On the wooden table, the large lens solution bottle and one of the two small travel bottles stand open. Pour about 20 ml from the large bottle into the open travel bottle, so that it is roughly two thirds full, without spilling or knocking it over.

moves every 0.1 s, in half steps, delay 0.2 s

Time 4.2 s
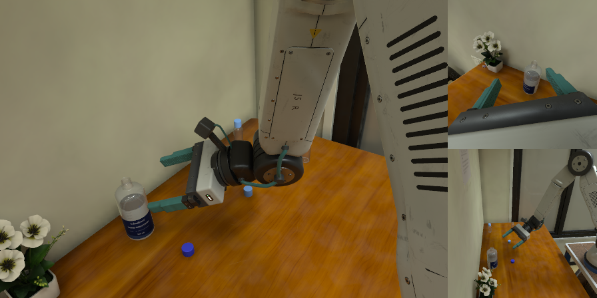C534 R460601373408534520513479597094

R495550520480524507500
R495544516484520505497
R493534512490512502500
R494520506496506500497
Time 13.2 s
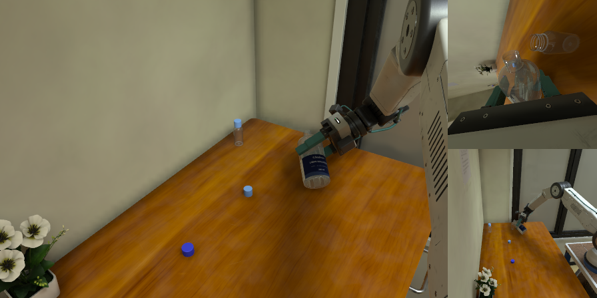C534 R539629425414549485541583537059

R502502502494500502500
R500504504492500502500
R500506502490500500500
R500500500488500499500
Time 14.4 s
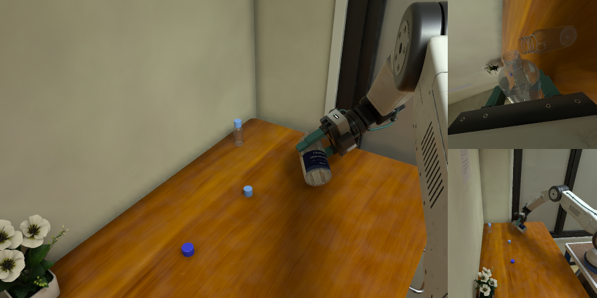C534 R539629425414545475541589519059

R500494498494500502500
hold
R500496500498500500500
hold
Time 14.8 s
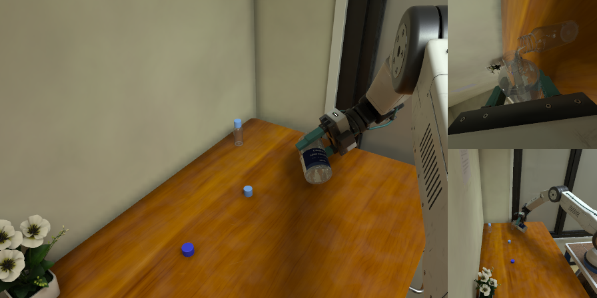C534 R539628425414543473541590514059

R500498500498500500500
hold
hold
hold
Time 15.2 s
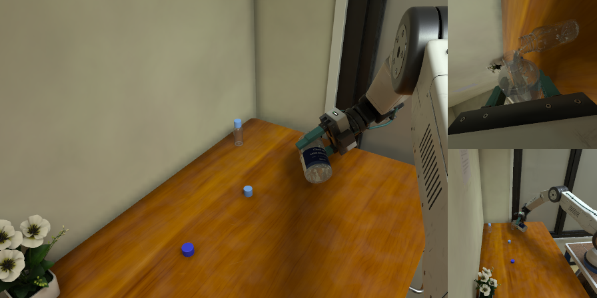C534 R539627425414543472541590513059

hold
hold
hold
hold
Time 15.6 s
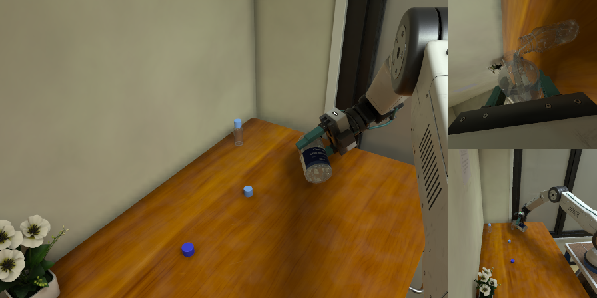C534 R539627425414543472541591513059

hold
hold
hold
hold
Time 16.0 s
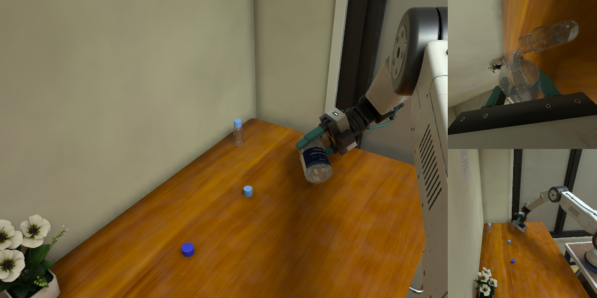C534 R539627425414543472541591513059

hold
hold
hold
hold
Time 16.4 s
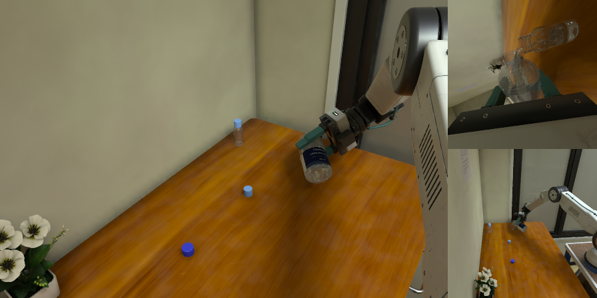C534 R539627425414543472541591513059

hold
hold
hold
hold
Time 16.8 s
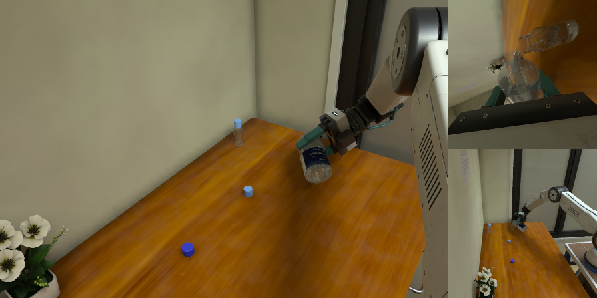C534 R539627425414543472541591513059

hold
hold
hold
hold
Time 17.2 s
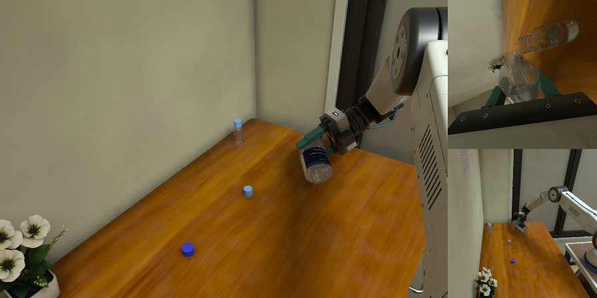C534 R539627425414543472541591513059

hold
hold
hold
hold
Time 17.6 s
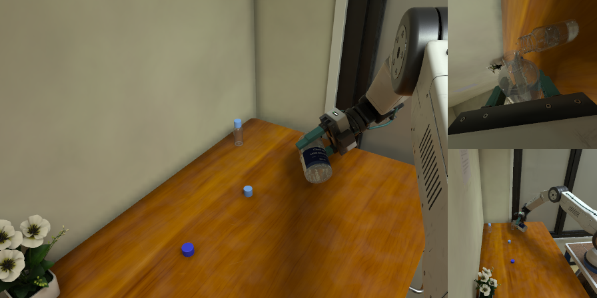C534 R539627425414543472541591513059

hold
hold
hold
R500500500502500500500
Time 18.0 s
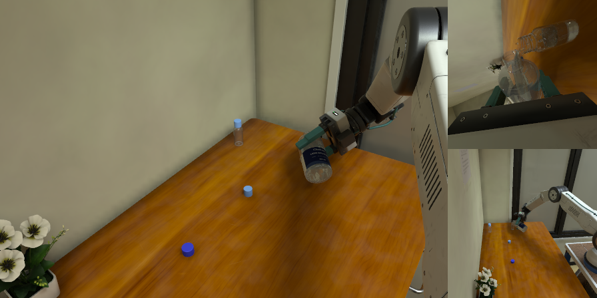C534 R539627425414543472541591513059

R500504500506500500500
R500506500510500498500
R500504502512500499500
R500504502514500501500
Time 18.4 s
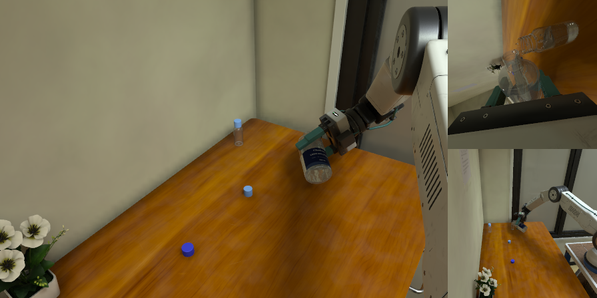C534 R539628425414543473540590515059

R500506500514500501500
R502504502512500499500
R502502500510500498500
R500500500506500500500
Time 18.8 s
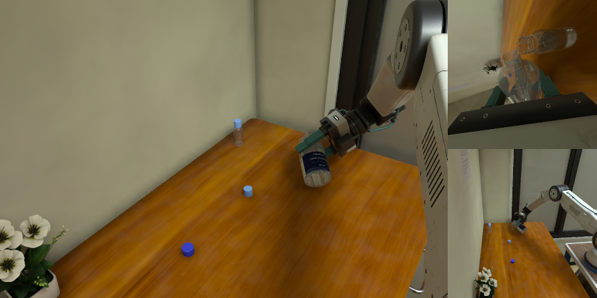C534 R539629426414546478541588524059

hold
R500498500
hold
hold
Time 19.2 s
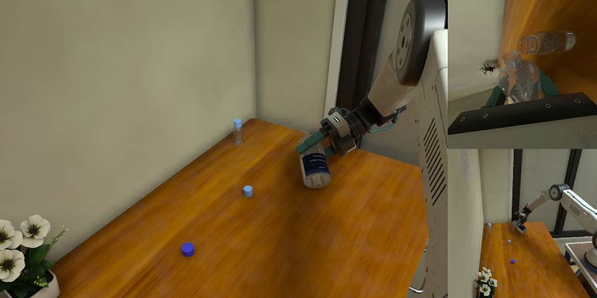C534 R539630426414547480541587529059

hold
hold
hold
hold
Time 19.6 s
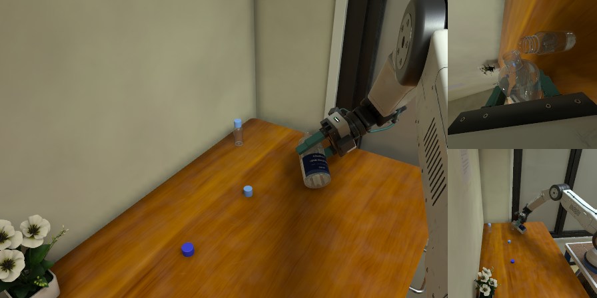C534 R539630426414547480541587529059

hold
hold
hold
hold
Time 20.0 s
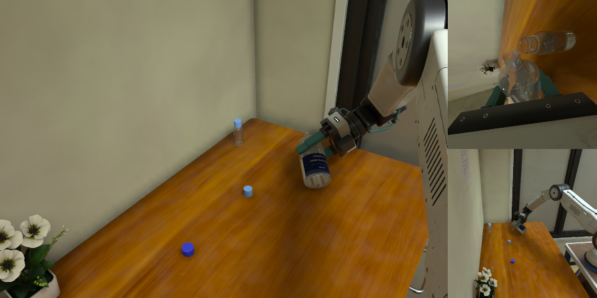C534 R539630426414547480541587529059

hold
hold
hold
hold
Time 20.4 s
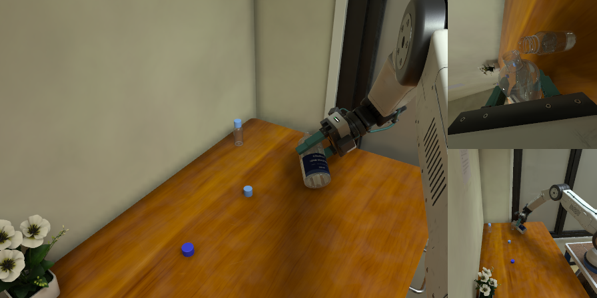C534 R539630426414547480541587529059

hold
R498490496
R496482494502500500500
R489468487506500500500
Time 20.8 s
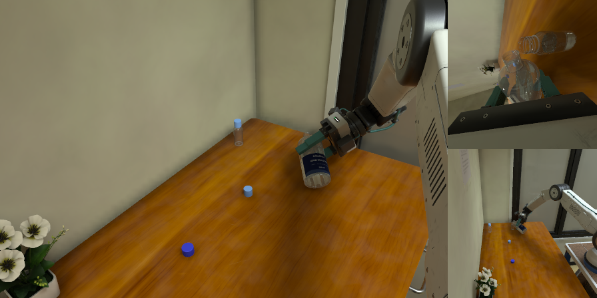C534 R539630426414547480541587529059

R479460479510500500500
R459454472518500501500
R441458469526500501500
R429464469530500499500
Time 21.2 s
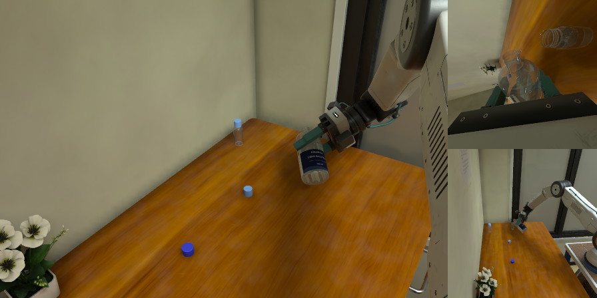C534 R536624423414548482541585533059

R425472471532500499500
R423480474534498502500
R423484474534498502500
R421486476534498502500
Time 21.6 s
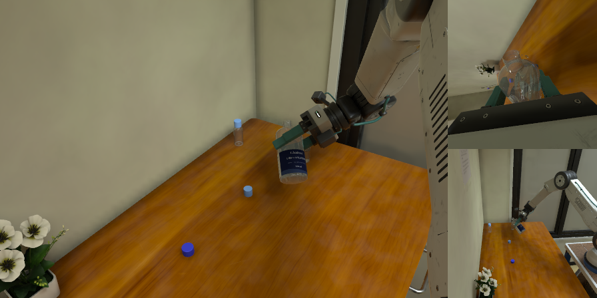C534 R521616416414551494541576551059

R419486476534498502500
R419488476534500500500
R417490476534500500500
R415492476534498502500
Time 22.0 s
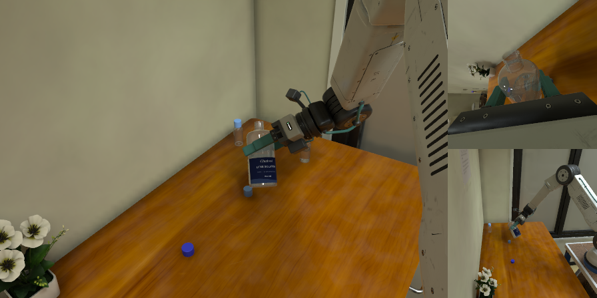C534 R504613411413550506539559570059

R413492476534498502500
R411494476534498502500
R411494476532498499500
R411496474530498499500
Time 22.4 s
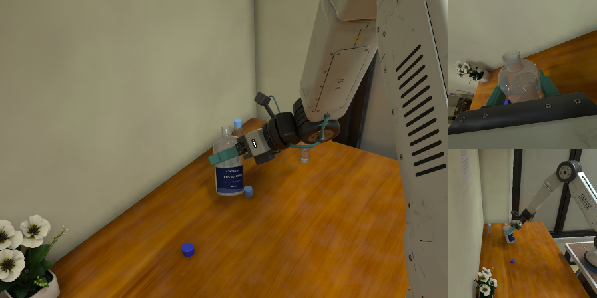C534 R484612406413546519539539584059

R409498472530498501500
R411502472528498501500
R411506470526498501500
R413512468522498501500
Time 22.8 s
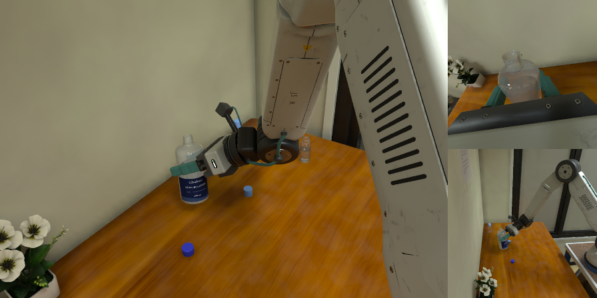C534 R464611401413540528537517591059

R415520466516498501500
R425528467508498500500
R439534469
R461538478502500500500
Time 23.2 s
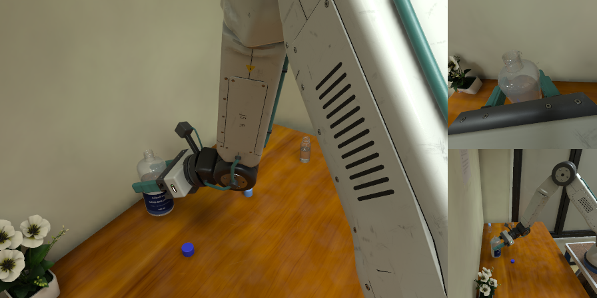C534 R445614394412535533536502593059

R477534487
R488528493
R496520498
hold
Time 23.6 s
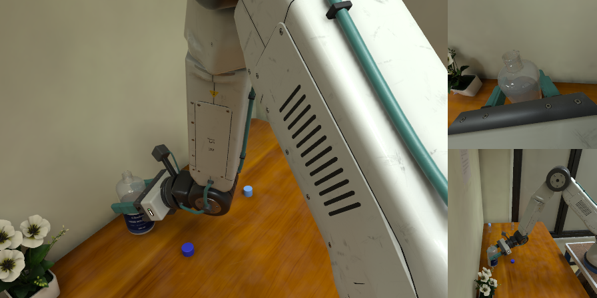C534 R435622389412534534536500593059

R500500500
hold
hold
R500498500500500500524
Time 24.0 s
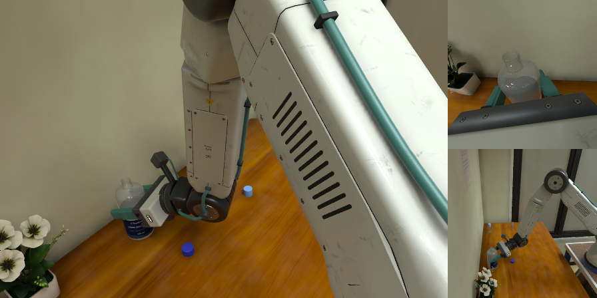C534 R434625389412534534536500593059

hold
hold
hold
R504500498
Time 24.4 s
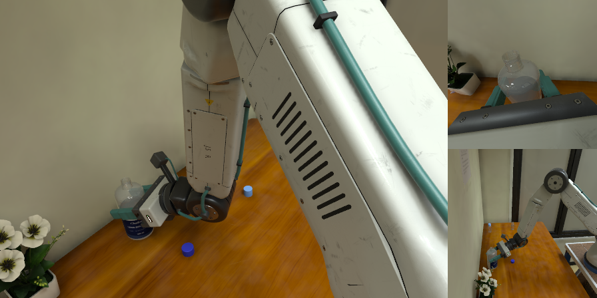C534 R434625389412534534536500593071

R510496494
R520492491
R539482486
R557470479
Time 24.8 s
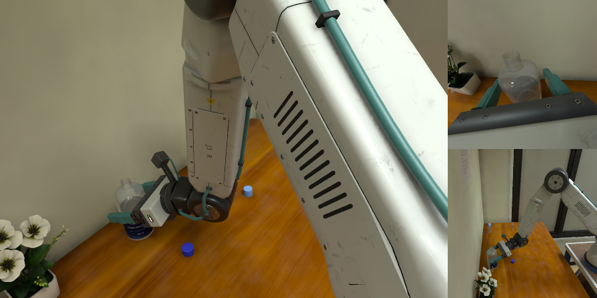C534 R435625388412534534536500593083

R565460475
R565454475
R559450477
R549450480
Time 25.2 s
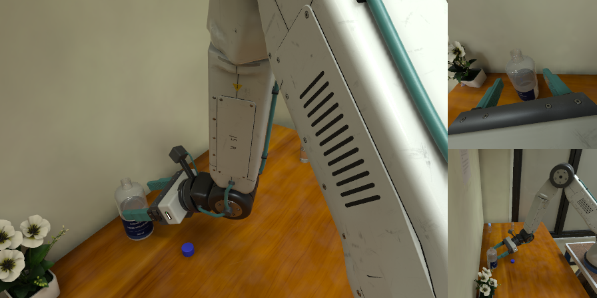C534 R447618384412534534536500593083

R533462485
R520476493
R508488498
hold
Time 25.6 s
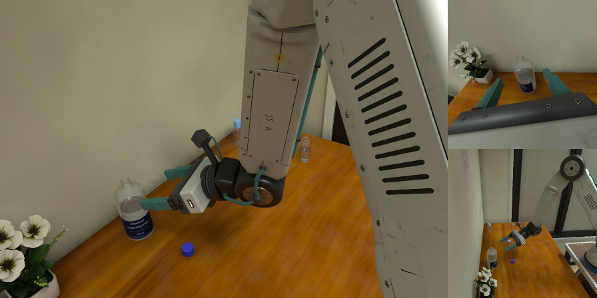C534 R457608379412534534536500593083

hold
hold
hold
hold
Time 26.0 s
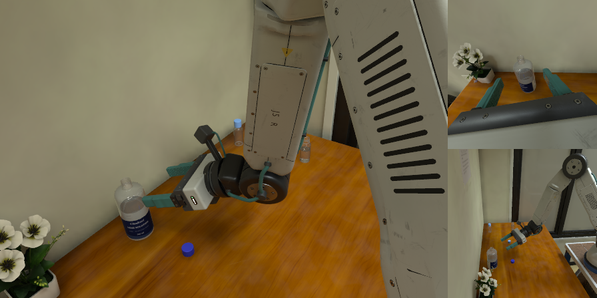C534 R458607379412534534536500593083

hold
hold
hold
hold
